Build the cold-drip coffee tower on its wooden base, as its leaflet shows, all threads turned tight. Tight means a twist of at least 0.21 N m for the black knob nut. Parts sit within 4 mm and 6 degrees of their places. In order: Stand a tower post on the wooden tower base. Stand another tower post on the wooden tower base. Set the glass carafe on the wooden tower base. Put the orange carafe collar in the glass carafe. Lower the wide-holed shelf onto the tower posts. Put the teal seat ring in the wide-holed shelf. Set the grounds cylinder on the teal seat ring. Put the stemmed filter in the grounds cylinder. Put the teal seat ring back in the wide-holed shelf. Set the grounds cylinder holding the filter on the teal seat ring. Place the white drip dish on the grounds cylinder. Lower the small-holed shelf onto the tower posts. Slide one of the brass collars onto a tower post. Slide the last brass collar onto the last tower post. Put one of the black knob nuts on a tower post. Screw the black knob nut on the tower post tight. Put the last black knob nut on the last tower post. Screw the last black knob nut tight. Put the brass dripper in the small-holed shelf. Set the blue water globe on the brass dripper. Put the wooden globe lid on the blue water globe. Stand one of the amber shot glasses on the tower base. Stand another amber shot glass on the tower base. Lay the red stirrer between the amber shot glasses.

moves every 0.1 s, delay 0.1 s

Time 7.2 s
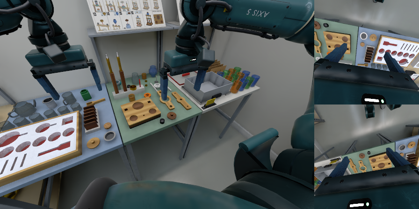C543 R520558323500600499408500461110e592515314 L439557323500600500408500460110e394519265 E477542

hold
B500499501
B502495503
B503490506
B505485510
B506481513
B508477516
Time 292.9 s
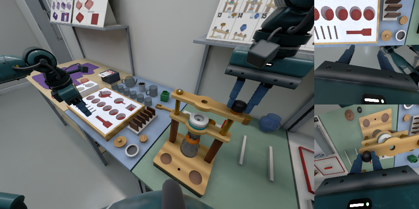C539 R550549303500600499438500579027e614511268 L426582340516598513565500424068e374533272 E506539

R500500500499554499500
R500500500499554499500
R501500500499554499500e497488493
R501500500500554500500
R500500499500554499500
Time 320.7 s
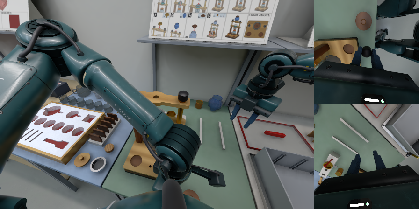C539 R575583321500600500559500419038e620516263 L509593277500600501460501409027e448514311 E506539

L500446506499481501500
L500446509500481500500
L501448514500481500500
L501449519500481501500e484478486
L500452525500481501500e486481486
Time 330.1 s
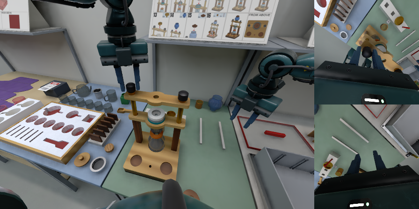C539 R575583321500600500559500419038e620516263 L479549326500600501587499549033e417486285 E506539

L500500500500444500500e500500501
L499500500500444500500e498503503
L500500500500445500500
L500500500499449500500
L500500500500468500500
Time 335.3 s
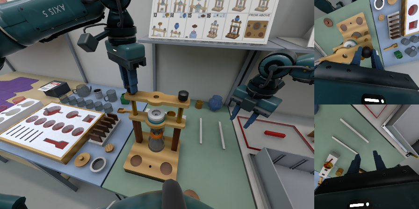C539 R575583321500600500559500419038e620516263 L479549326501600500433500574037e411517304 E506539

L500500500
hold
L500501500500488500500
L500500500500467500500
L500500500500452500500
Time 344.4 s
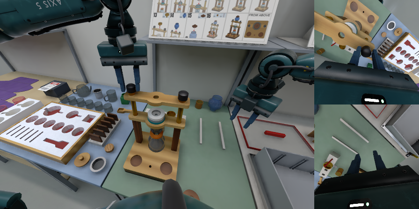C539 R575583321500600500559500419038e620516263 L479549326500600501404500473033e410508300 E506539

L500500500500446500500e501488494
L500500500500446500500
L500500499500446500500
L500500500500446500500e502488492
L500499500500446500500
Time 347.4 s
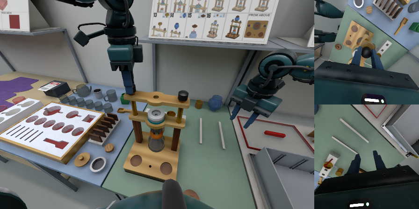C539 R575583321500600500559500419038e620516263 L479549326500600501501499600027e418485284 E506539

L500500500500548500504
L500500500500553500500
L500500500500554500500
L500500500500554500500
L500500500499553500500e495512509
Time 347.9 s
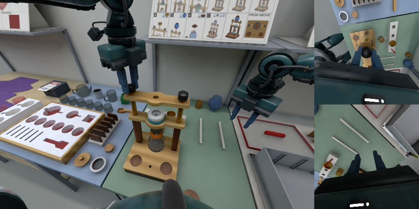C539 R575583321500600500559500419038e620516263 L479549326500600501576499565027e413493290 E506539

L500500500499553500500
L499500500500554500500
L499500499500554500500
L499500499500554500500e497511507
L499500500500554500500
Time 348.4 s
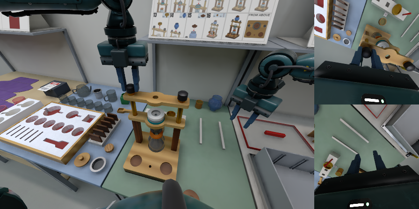C539 R575583321500600500559500419038e620516263 L480549326501600501596500472027e411499294 E506539

L499500500500554500500
L499500500500553500500
L499500500500553500500e499509506
L499500500500554501500
L499500500500554501500
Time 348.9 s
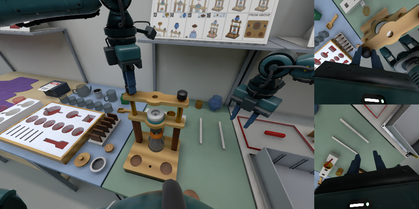C539 R575583321500600500559500419038e620516263 L480550326501600501518501402027e410506298 E506539

L499500500500554500500
L499500500500553500500e500509505
L500500500500553500500
L500500500500554500500
L500500500500554500500
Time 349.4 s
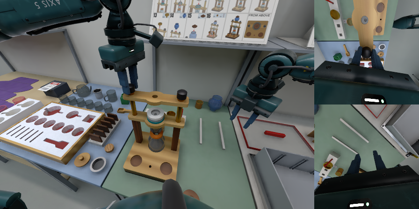C539 R575583321500600500559500419038e620516263 L480550326501600501427501431027e410512302 E506539

L500500500500554500500e501508504
L500500500500554501500
L500500500500554501500e501501501
L499500500500554501500e500498499
L499500500500554500500
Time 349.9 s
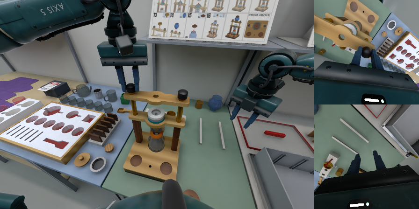C539 R575583321500600500559500419038e620516263 L480550326501600501403501524027e410514303 E506539

L499500500500554501500
L499500500500542501500e502505503
L499500500500520501500
hold
hold
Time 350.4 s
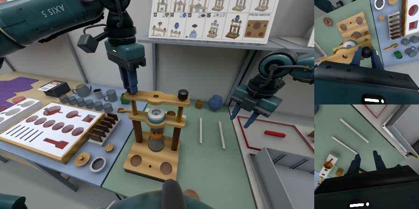C539 R575583321500600500559500419038e620516263 L479549326501600500432500574027e410516304 E506539

L500500501500500500510
L500500500500500500506
L500500500
hold
L500500500500496501500
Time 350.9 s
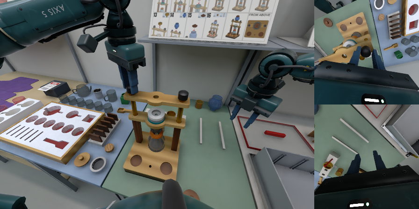C539 R575583321500600500559500419038e620516263 L479549326501600500432500574033e411516304 E506539

L500500500500478500500
L500500500500458500500
L500500500500448500500e499489495
L500500500500446500500
L500500500500446500500
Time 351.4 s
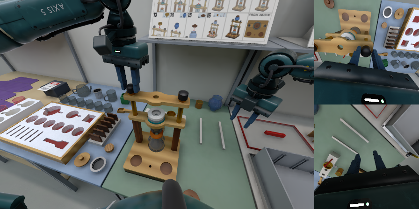C539 R575583321500600500559500419038e620516263 L479550326500600501401500510033e410513302 E506539

L500500500500446500500
L500500500500446500500e500488494
L500500499500446500500
L500500500500446500500
L500500500500446500500e500490494
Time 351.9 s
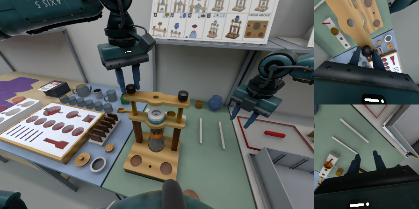C539 R575583321500600500559500419038e620516263 L479550326500600501430500428033e410508300 E506539

L500500500500446500500
L500499499500447500500e501487492
L500500500500447500500
L500500500500446500500
L500500500500446500500
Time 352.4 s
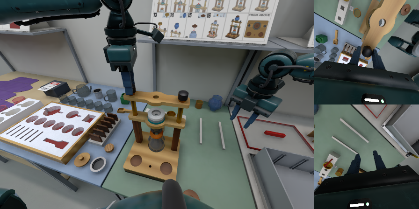C539 R575583321500600500559500419038e620516263 L479550326500600500522500403033e411502296 E506539

L500500500500446500500e503486491
L500500500501446500500
L500499500501446500500
L500500500500446500500
L500500500499446500500e506486491
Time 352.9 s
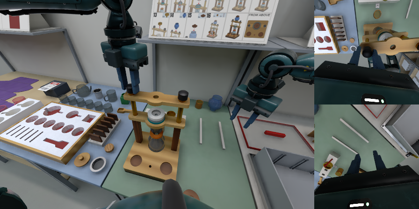C539 R575583321500600500559500419038e620516263 L479550326500600501594500467033e412495292 E506539

L500500500500446500500
L500499500500446500500
L500500500500447500500
L500500500500447500500e510485488
L500500500500446501500e507490493
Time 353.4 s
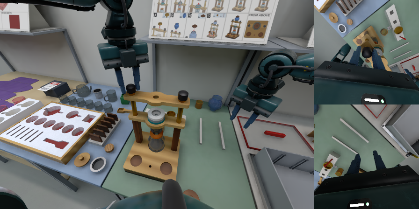C539 R575583321500600500559500419038e620516263 L479550326501600501579499561033e416487286 E506539

L500500500500446500500e502498499
L500501500500446500500e501499500
L500500500500450500500
L500499500500469500500
L500500500500488500500
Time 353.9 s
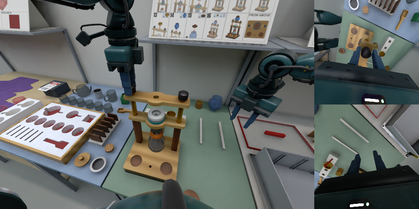C539 R575583321500600500559500419038e620516263 L479550326500600501494499600033e418485284 E506539

hold
L500500500500500500481
hold
hold
hold
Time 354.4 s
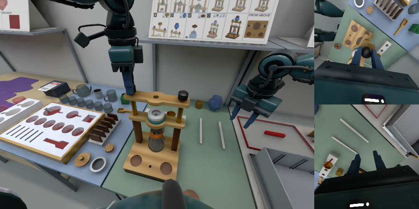C539 R575583321500600500559500419038e620516263 L479550326500600501492499600027e418485284 E506539

L500500500500504500500
L500500500500523500500
L500500500500543500500
L500500500500552500500
L500500500500553500500
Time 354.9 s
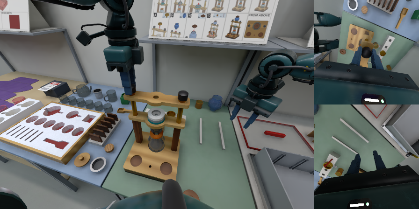C539 R575583321500600500559500419038e620516263 L480550326500600501534499594027e415489287 E506539

L500500500499554500500e494513510
L500500500499554500500
L499500500500554500500
L499500499500554500500
L499500500500554500500e497512508
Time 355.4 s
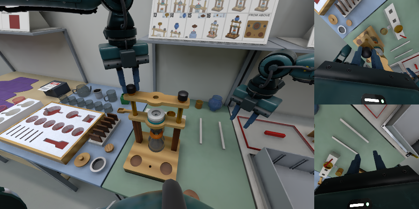C539 R575583321500600500559500419038e620516263 L480550326501600501598499522027e412497293 E506539

L499500500500553501500
L499500500500553501500
L499500500500554501500
L499500500500554501500e499510506
L499500500500554501500
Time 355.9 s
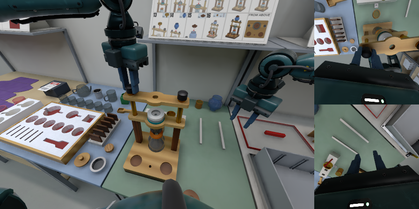C539 R575583321500600500559500419038e620516263 L480550326501600501564500423027e410503297 E506539

L499500500500554500500
L498500500500554500500
L499500500500554501500e500508505
L499500500500554501500
L499500500500554501500
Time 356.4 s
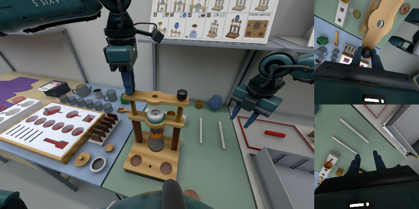C539 R575583321500600500559500419038e620516263 L480550326500600501470501405027e410509300 E506539

L499500500500554500500
L499500500500554500500e500508504
L500500500500554500500
L500500500500554501500
L500500500500554501500e502502502
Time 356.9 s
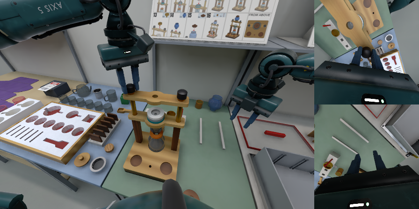C539 R575583321500600500559500419038e620516263 L480550326501600501403501474027e410515303 E506539

L499500500500554500500e500497499
L499500500500552500500
L499500500500544501500
L500500500500535501500
L500500500500528501500e502503502
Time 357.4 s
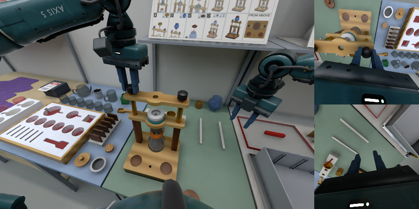C539 R575583321500600500559500419038e620516263 L479550326501600501414500551027e410517304 E506539

L500500500500523500500
L500500500500514500500
hold
hold
L499500500500501500511
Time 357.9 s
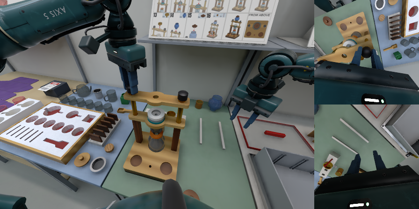C539 R575583321500600500559500419038e620516263 L480550326500600500430500572027e411517304 E506539

hold
hold
hold
R500499500 L501499500
R498494501500498500500 L500494500
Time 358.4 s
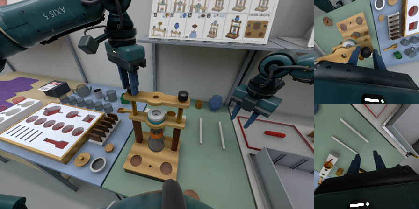C539 R575582321500600500559500419038e620516263 L479550326500600500431500572038e411517304 E506539

R494489503500496500500 L500487500
R482487507500494500500 L501481500
R470490512500491500500 L503478498500499500500e505481494
R458499517500488500500 L510483491500496500500e508475492
R452507520500486500528 L519491483500493500500
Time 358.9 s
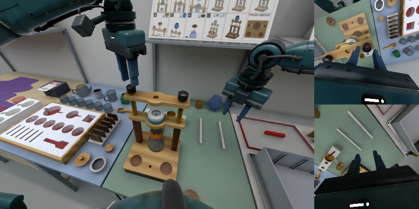C539 R560579327501600500572499430038e612512272 L483541323500600501428500569038e413510302 E506539

R450512521500484500500 L529499475500490500500
R450514521500484501500 L535503469500488500500
R450515522501483501500 L536505466500488500500
R451515524501482500500e458508530 L532507467500488500500e524487500
R453515526501481500500e455511528 L521510474500491500500e515490499
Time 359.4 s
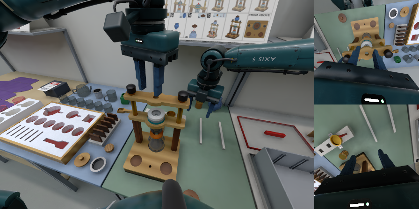C539 R537585338501600500588499453066e591515290 L499542308500600501416499554038e425503303 E506539

R454515527500481500500e454515525 L507512482500493500500
R457516528500481500500 L489514493500493499500
R462516530501481500500 L473515503500492499500
R474518530501483500500 L461515509499490500500
R487520529501484500500 L454514511499489500500e456514489
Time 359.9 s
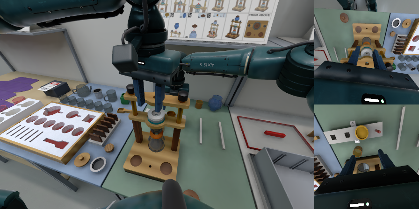C539 R516594353501600499599499486066e567525301 L491550306500600501409500541038e417506302 E506539

R503523526501484500500 L451513510500489500500e453514483
R514524522501485500500 L449512508500489500500e454516479
R515520515501488500500 L449510504500488501500
R509515508501492500500 L448509501500488501500
R503508503 L447510498500489500500
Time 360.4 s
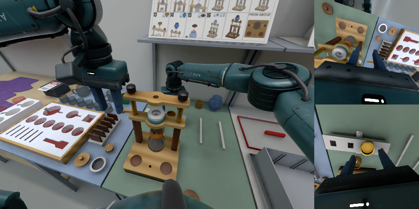C539 R519605363500600500600500510066e562535304 L463556309500600501402500520038e392515290 E506539

R501503501500499500500 L449512497500490500500
L456516497500491501500e469520468
L465520497500491501500
L479519498500494501500
R500500500 L491515499500496501500
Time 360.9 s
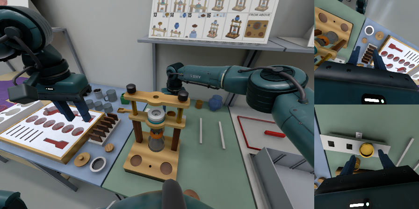C539 R519606363500600500599500511066e563536304 L442565308500600501400500504038e377526275 E506539

L498508500
hold
hold
hold
R500505501
R500510501499501500500
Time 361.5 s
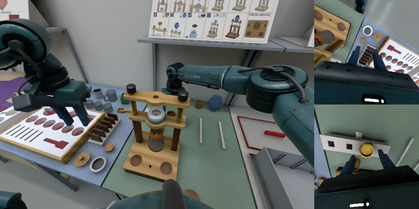C539 R519606363500600500599500510066e562536304 L442567308500600501400499502038e376527275 E506539

R500516500
R501519500
R501516501
R500511500
R499505500
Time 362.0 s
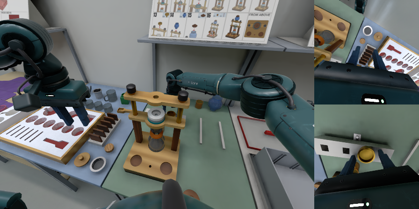C539 R520615363500600499600500510066e561541304 L442567308500600501400500502038e376527275 E506539

hold
R500500500
R500500500499500500473
hold
hold
